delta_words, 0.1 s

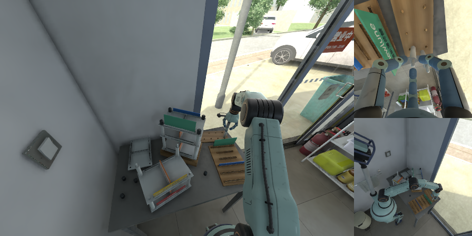R 378 630 623, 0 100 0, 59 0 81, 29, tips 0 -22 147, 19 11 147, -19 11 147. Base. Camera 747, 0 65 76, 100 0 0

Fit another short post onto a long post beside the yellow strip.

R down 21 tipaway 0i500500500m500500500
